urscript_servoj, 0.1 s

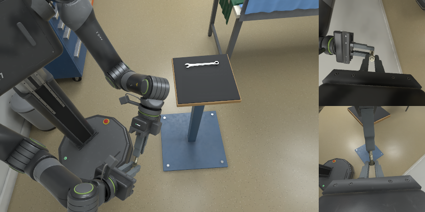R joints 34 -8 80 40 -102 100, 547 31 157, -7 70 -71, 97 21 11, 16. L joints 23 3 104 -134 100 -141, 534 74 194, 22 -68 -69, -15 68 -72, 16. Torso joints 819. Camera 751 -19 824, -38 35 -86, 74 67 -5
servoj([0.5908, -0.1469, 1.3934, 0.7045, -1.7883, 1.7501]) # right
rq_move(219) # right
servoj([0.4081, 0.0569, 1.8225, -2.3323, 1.7401, -2.4636]) # left
rq_move(218) # left
set_torso([0.819])

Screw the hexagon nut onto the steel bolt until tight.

servoj([0.5909, -0.1476, 1.3922, 0.7037, -1.7849, 1.7513]) # right
rq_move(254) # right
servoj([0.4103, 0.0611, 1.8170, -2.3225, 1.7392, -2.6467]) # left
rq_move(183) # left
